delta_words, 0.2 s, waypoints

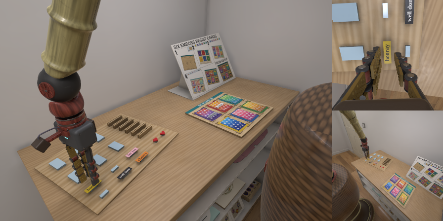R -235 430 411, -1 100 0, 83 1 -55, 26. Base. Camera 489, -2 49 87, 100 5 0

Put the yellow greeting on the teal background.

R right 1 down 18 B500500500
